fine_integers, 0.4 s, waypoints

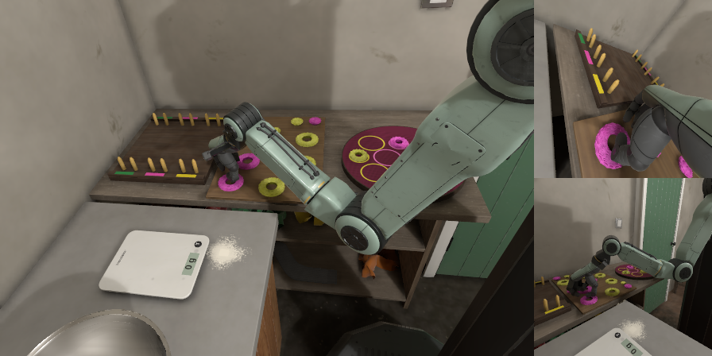R 598 -284 24, 0 0 -100, 72 -69 0, 13, tips 22 33 129, 23 79 130, 8 52 90, -13 48 80. Base. Camera 251 389 642, 24 -72 -66, -97 -25 -8
59766,-28368,2358,28861,12341,-14,1350,2209,3332,12862,2326,7943,13032,783,5240,8954,-1349,4835,8012,0,0,0

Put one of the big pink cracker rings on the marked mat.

59805,-28396,1347,28849,12333,4,1335,2203,3325,12856,2302,7893,13033,748,5247,8993,-1352,4817,7912,0,2,0
